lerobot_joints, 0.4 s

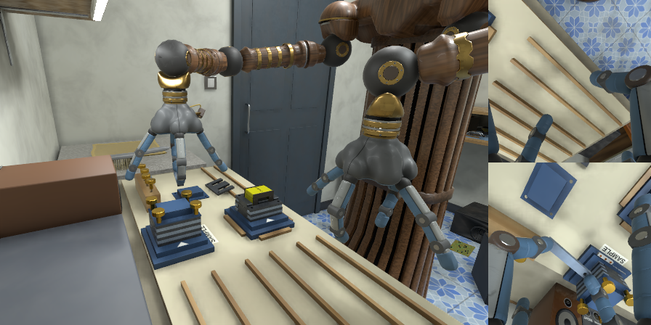R joints 16 83 -88 70 82 -89 -28, 800 -8 141, 1 0 -100, 12 99 0, 75, tips 0 -47 179, 123 0 174, 0 48 179, -120 0 176. L joints 73 94 -106 125 84 -74 55, 533 369 115, 0 0 -100, -100 -6 0, 88, tips 0 54 179, 146 0 158, 0 -54 179, -146 0 157. Torso joints 373. Camera 951 688 391, -42 -85 -31, -90 44 2
{"right_j1.pos": 15.7, "right_j2.pos": 82.8, "right_j3.pos": -87.8, "right_j4.pos": 70.4, "right_j5.pos": 81.8, "right_j6.pos": -89.2, "right_j7.pos": -28.5, "right_grip.pos": 38, "right_thumb_x.pos": 0.0, "right_thumb_y.pos": -46.8, "right_thumb_z.pos": 178.8, "right_index_x.pos": 123.5, "right_index_y.pos": 0.0, "right_index_z.pos": 174.4, "right_middle_x.pos": -0.1, "right_middle_y.pos": 47.8, "right_middle_z.pos": 179.1, "right_ring_x.pos": -120.4, "right_ring_y.pos": 0.0, "right_ring_z.pos": 175.7, "left_j1.pos": 72.9, "left_j2.pos": 94.3, "left_j3.pos": -105.6, "left_j4.pos": 124.8, "left_j5.pos": 84.5, "left_j6.pos": -74.4, "left_j7.pos": 55.4, "left_grip.pos": 45, "left_thumb_x.pos": 0.0, "left_thumb_y.pos": 53.9, "left_thumb_z.pos": 178.6, "left_index_x.pos": 145.9, "left_index_y.pos": 0.1, "left_index_z.pos": 157.5, "left_middle_x.pos": 0.2, "left_middle_y.pos": -54.0, "left_middle_z.pos": 178.6, "left_ring_x.pos": -145.7, "left_ring_y.pos": 0.1, "left_ring_z.pos": 157.3, "t1.pos": 372.8}

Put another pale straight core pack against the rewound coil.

{"right_j1.pos": 14.0, "right_j2.pos": 83.2, "right_j3.pos": -86.6, "right_j4.pos": 80.3, "right_j5.pos": 82.0, "right_j6.pos": -92.4, "right_j7.pos": 12.1, "right_grip.pos": 31, "right_thumb_x.pos": 0.0, "right_thumb_y.pos": -34.6, "right_thumb_z.pos": 175.0, "right_index_x.pos": 129.5, "right_index_y.pos": 0.0, "right_index_z.pos": 170.3, "right_middle_x.pos": 0.1, "right_middle_y.pos": 28.1, "right_middle_z.pos": 172.6, "right_ring_x.pos": -120.3, "right_ring_y.pos": 0.0, "right_ring_z.pos": 175.8, "left_j1.pos": 72.8, "left_j2.pos": 94.4, "left_j3.pos": -105.5, "left_j4.pos": 124.8, "left_j5.pos": 84.6, "left_j6.pos": -74.5, "left_j7.pos": 55.4, "left_grip.pos": 45, "left_thumb_x.pos": 0.0, "left_thumb_y.pos": 54.6, "left_thumb_z.pos": 178.6, "left_index_x.pos": 146.4, "left_index_y.pos": 0.1, "left_index_z.pos": 157.1, "left_middle_x.pos": 0.2, "left_middle_y.pos": -53.6, "left_middle_z.pos": 178.8, "left_ring_x.pos": -145.5, "left_ring_y.pos": 0.1, "left_ring_z.pos": 157.9, "t1.pos": 371.7}
